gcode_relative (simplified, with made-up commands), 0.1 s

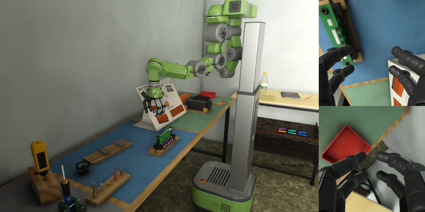R 358 -432 217, 26 -22 -94, 72 -61 34, 14, tips 18 -15 147, 18 15 146, -18 15 147, -18 -15 147. L 277 614 176, 6 -3 -100, 97 -23 6, 60, tips 18 38 146, 18 -38 146, -18 -38 146, -18 38 146. Base. Camera -357 1649 599, 48 -82 -30, -87 -50 -2

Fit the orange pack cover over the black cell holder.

T1 G91 G1 X0.3 Y0.0 Z-0.1 A0.0 B0.0 C0.0 S14.7
T2 G91 G1 X20.8 Y-8.6 Z15.8 A-0.4 B-1.5 C-4.1 S61.0
